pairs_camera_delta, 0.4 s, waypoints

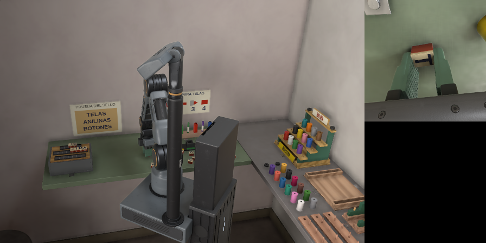R -190 169 1969, -3 89 46, 38 43 -82, 23. Base. Camera 1095, 3 -88 -47

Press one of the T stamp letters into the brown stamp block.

position x=-15 y=-24 z=-14 rotation rx=+0.1 ry=-7.1 rz=-3.8 grip=-23
